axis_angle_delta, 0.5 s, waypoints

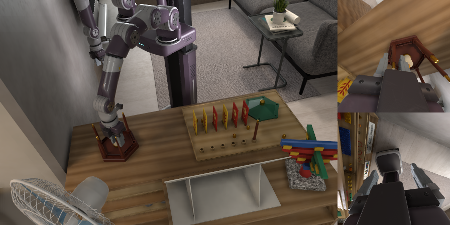R 329 -117 170, 0 -1 -100, 0 -100 1, 94. L 547 391 129, 0 0 -100, 37 -93 0, 32. Base. Camera 769 1152 996, -40 -60 -70, -77 63 -10

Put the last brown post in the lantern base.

right position: 0.0 0.0 0.0
left position: -0.3 0.3 5.3; rotation: -0.08 -0.09 0.99 0.2
base: 0.0 0.0 0.0
